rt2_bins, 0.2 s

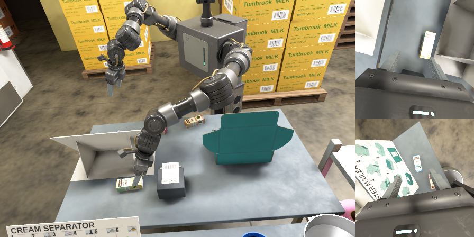R 605 -28 1128, 20 -24 -95, -77 -64 0, 74. L 715 343 934, 38 -20 -90, -48 -88 -1, 74. Base. Camera 833 955 1685, -38 -67 -63, -83 56 -9

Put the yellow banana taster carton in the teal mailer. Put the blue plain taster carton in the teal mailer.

0 129 127 90 128 128 128 84 129 99 113 128 128 128 83 128 128 128
